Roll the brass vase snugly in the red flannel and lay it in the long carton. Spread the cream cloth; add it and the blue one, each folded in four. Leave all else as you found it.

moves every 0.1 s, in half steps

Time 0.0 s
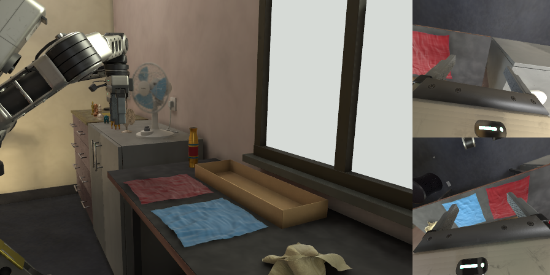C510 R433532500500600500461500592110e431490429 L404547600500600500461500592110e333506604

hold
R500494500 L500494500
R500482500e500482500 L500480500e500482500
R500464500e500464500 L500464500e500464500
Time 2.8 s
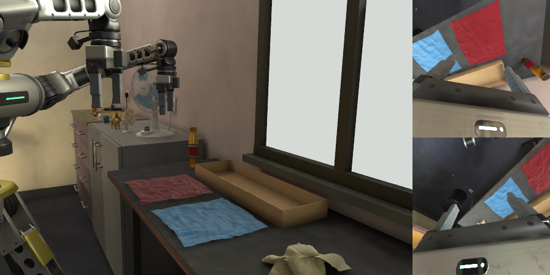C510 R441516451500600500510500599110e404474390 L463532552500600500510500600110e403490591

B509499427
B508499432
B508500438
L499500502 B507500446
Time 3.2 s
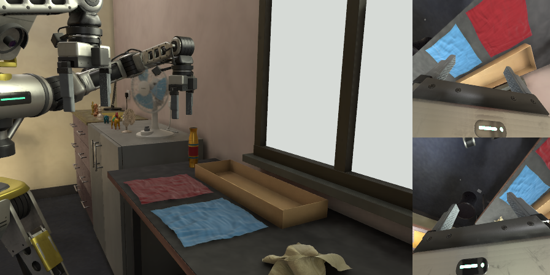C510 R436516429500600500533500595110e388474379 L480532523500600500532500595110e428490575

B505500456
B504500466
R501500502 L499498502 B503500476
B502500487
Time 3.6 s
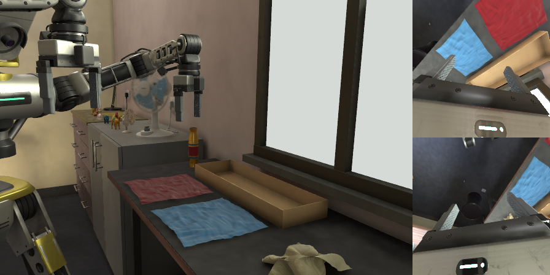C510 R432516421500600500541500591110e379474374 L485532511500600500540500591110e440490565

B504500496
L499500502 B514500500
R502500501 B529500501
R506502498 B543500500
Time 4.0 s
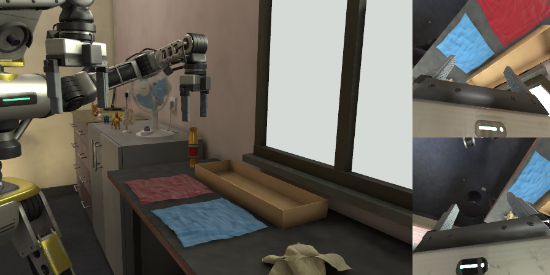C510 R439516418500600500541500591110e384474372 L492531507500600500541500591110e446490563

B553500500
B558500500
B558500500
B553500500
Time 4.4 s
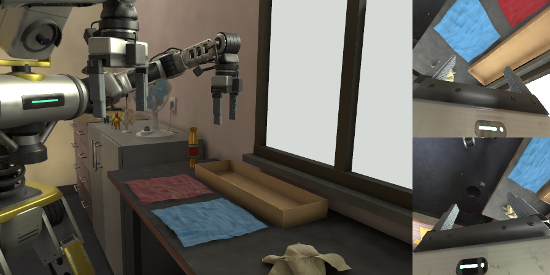C510 R462516407500600500541500591110e406474362 L515532496500600500541500591110e468490553

B543500500
B530500500
B515500500
B503500503
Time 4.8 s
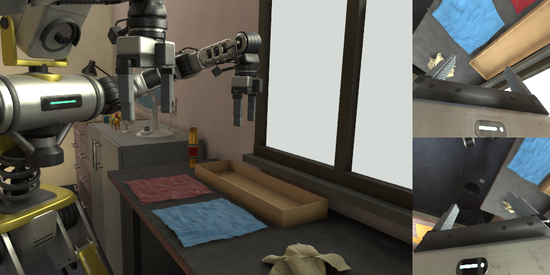C510 R473516402500600500541500591110e419474356 L526532492500600500541500591110e481490547

B498500511
B499500522
B501500533
R502500501 L502502501 B503500543
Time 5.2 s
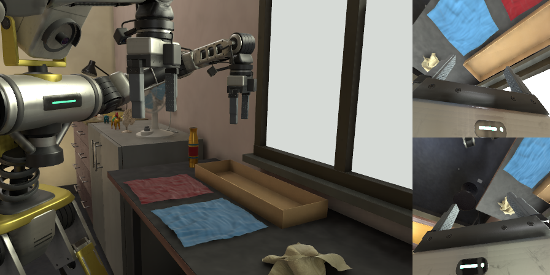C510 R476516409500600500534500594110e424474358 L522532502500600500534500594110e475490553

R501500502 B503500552
L499500502 B503500560
R501500502 B502500566
B503500572
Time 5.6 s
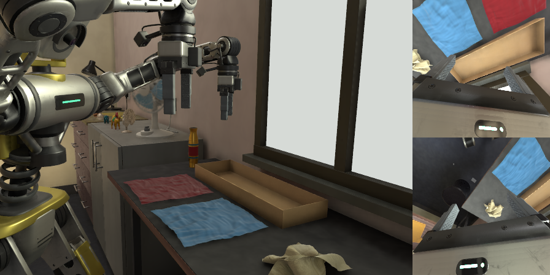C510 R485516426500600500516500599110e443474366 L513532526500600500516500599110e458490566

B503500576
L501500502 B503500579
B503500580
B503500580
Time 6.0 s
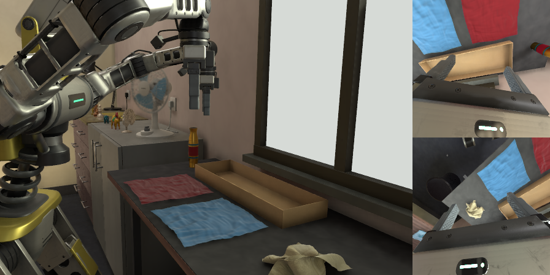C510 R492516449500600500493500600110e464474381 L495532553500600500492500600110e433490579

B503500579
B503500576
B502501571
B502501565
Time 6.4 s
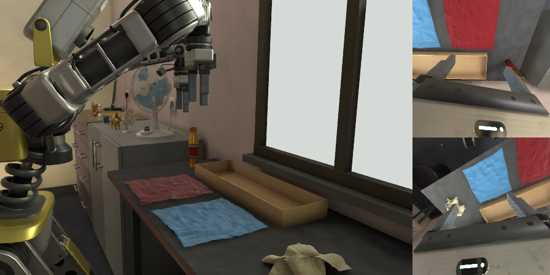C510 R493516472500600500471500596110e482474400 L473532574500600500470500596110e406490585

B502500558
B502500550
L501500498 B502500541
L501500498 B501500531
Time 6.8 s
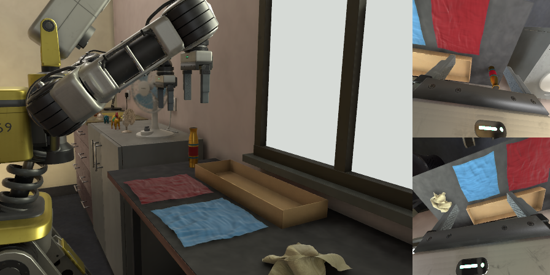C510 R491516487500600500457500590110e491474415 L457532585500600500457500590110e387490586

B501500521
R501500498 B500500510
R501500498 L502500499
hold
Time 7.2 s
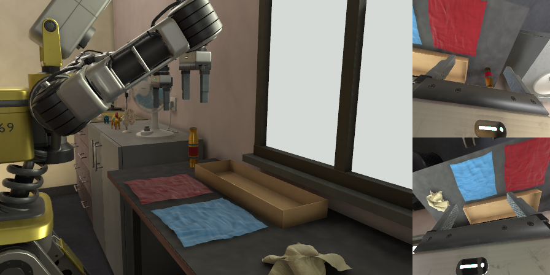C510 R490516489500600500455500589110e493474418 L454532586500600500455500589110e383490586

hold
hold
R488514508 L505516511506500490500
R473530516500502500490 L513536523510500478496
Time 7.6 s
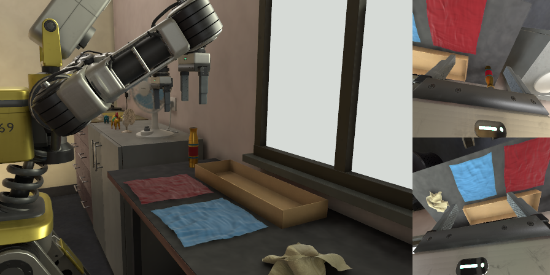C510 R488518490500600500455500589110e493474418 L455534588505600503455500589109e382491586

R454554530500504500500 L523562543519498463500
R441574540500506500485 L532582562526498451495
R430586547500508500500 L537594571531498441500
R424588548500508500486e495510564 L539596572534498436495
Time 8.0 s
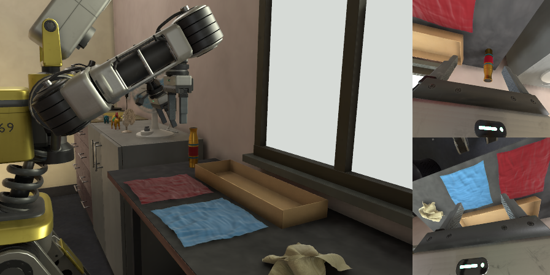C510 R475534499500600500460500592073e494477427 L462552601540589522453499588096e369502588

R430582545500506500500e491510565 L535586565531500441500
R436576539500504500500e491516563 L529576558526500447500
R443568535501504502500e490518559 L525570551524500454500
R451560533501504502500 L521562544519500463500
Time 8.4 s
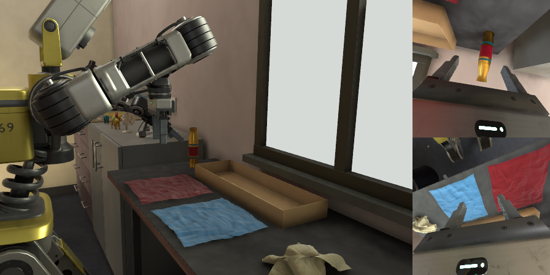C510 R462550507500600499463500593071e491480441 L468568613568563537453499588096e361512588

R457554531502504499500e494510531 L518556541514500469500e511530503
R463542523502504499500e487516541 L515548531510500478500e511538503
R475528515e492512529 L509534518505500488500e504538501
R484518511500502500500 L508520512502500493500e499536496
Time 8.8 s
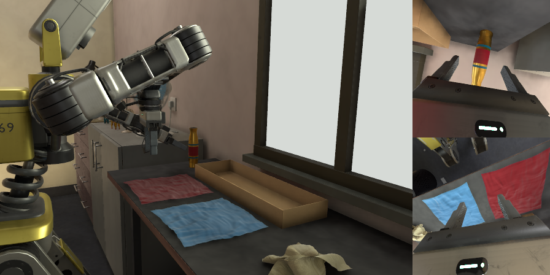C510 R455558511500600500465500594071e488483450 L471576619576551541453501588096e363519588

R491512507 L503514510503500497500e497528497
L500508506502500499500e495516497
hold
hold
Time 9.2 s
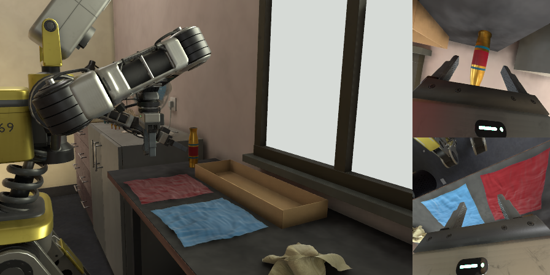C510 R454559512500600500466500594071e488484452 L471578620576550541453500588096e363523588

hold
hold
L509504504
L520508511500500500494
R500500500 L537516521
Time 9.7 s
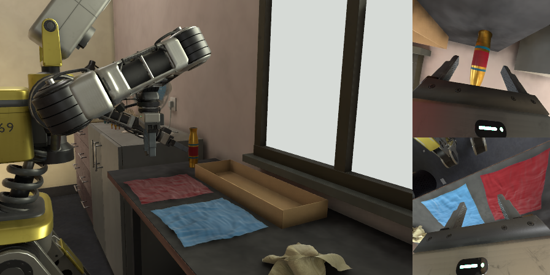C510 R454559512500600500465500594071e488484452 L473578621576550541453500588096e365524588

L549520528500500500487
L554518528
L549512526500500500490
L537506521
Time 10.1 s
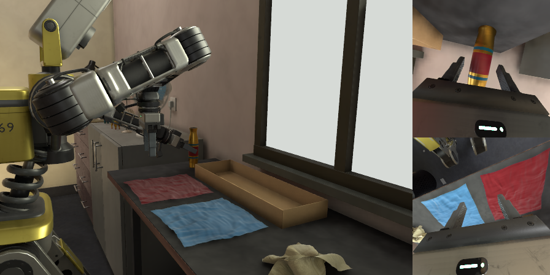C510 R454559512500600500465500594071e488484452 L484582627576550541453500588073e376527589

L525504514
L512502507
hold
L500500500
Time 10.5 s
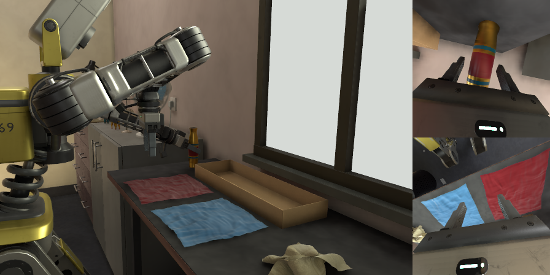C510 R454559512500600500465500594071e488484452 L487583628576550541453500588073e380528589

L500500500500500500489
hold
L501500502
hold
hold
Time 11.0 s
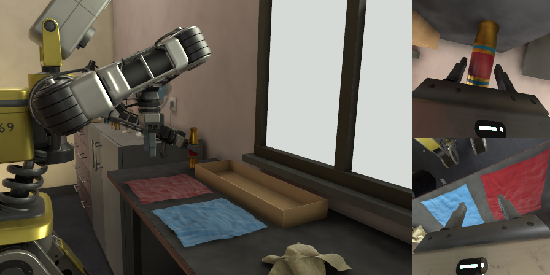C510 R454559512500600500465500594071e488484452 L487583629576550541453500588062e380528589

hold
L500500500500500500476
hold
L500500500
hold
L500500500500500500490
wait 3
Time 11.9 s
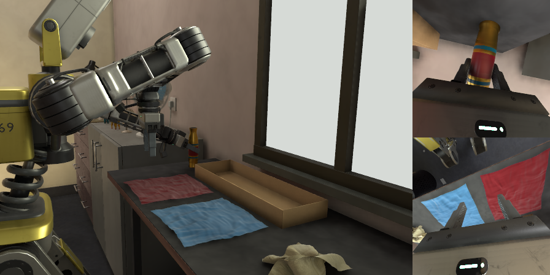C510 R454559512500600500465500594071e488484452 L487583629576550541453500588045e380528589

L499488498
L495476495494498500500
L475460486479494500500
L453454474463490500500
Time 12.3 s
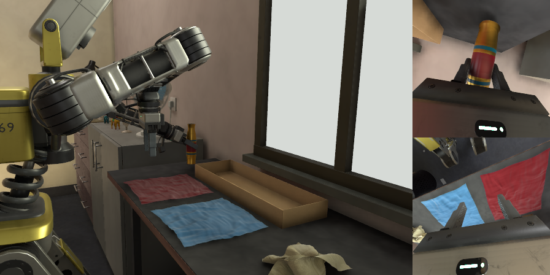C510 R454559512500600500465500594071e488484452 L485578627576553539451506587045e378524589

L431458461449486502500
L419466450437482503500
L419476436427476508500
L428484421422472512500
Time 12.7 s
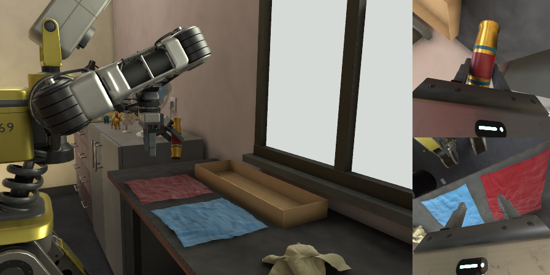C510 R454559512500600500465500594071e488484452 L469571617569569522439540569045e363516588

R498506501502510501500 L449500402419468517500
R495514504505524503489 L474518387421464522500
R494530508509548508500 L492530376425460530500
R489546512512576513487 L501538371427458535500
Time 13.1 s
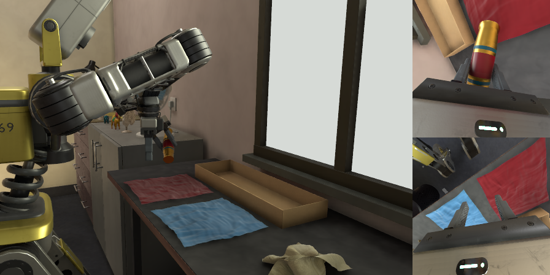C510 R453564513497600505491495599048e489485451 L462575591553585491417553514045e361516588

R485556513516594518500 L503538370432456540500e558500513
R483560515515602525491e504508499 L503538370438456545500e565498511
R483560515515604529500 L502542377444458545500
R483558515511602532500 L503552385450460545500
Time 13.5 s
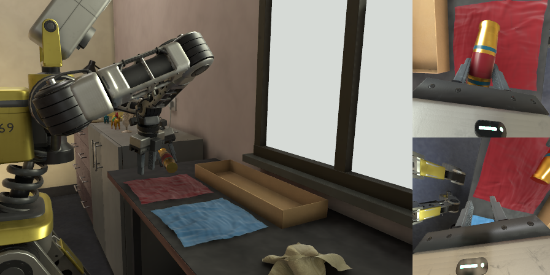C510 R449577516488597521562491578038e489487452 L463584564531588465408520467045e374516590

R485548513508586529500 L502560406464470535500
R490536509505562524500 L503564431479482522500
R493520506502538516500 L501556458489490512500
R499508502 L500542479
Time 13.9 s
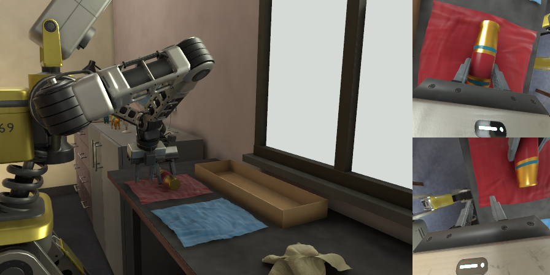C510 R447583518484594530589500546038e490490453 L463597550523586455411500454045e385522589

R500502500500504500500 L500526494
L499516498
L498512501
hold
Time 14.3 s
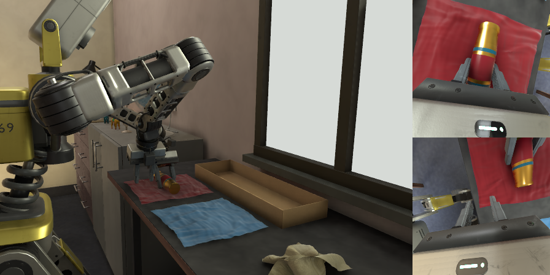C510 R447584518485594530589500546038e490490454 L463600550523586455411500454045e386523589

hold
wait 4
L499504502501500502511
L499500502
L497494505502500499508
